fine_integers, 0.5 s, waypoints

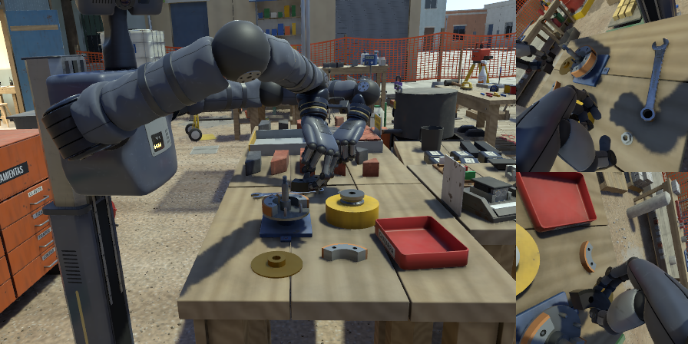R 480 -48 132, -37 -7 -92, 57 -81 -16, 19, tips 15 30 124, 24 65 126, 7 64 125, -9 41 58, -21 40 52. L 554 216 86, 0 0 -100, 58 81 0, 15, tips 17 -26 106, 17 -68 107, 6 -44 74, -10 -41 66, -21 -38 59. Base. Camera 509 -911 415, -16 94 -29, 99 15 -5
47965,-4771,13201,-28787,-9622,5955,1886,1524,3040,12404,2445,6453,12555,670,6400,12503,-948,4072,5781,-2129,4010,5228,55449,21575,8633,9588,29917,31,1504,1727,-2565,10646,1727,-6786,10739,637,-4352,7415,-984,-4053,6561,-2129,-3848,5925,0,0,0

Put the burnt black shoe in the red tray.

59921,-8052,11443,-27747,-13357,6120,410,1642,4834,11809,2272,5454,12276,594,5470,12111,-1046,4188,5663,-2131,4115,5111,55551,21558,8579,9591,29928,31,1514,1731,-2622,10699,1728,-6785,10733,637,-4338,7427,-991,-4050,6543,-2063,-3866,5867,10,0,4
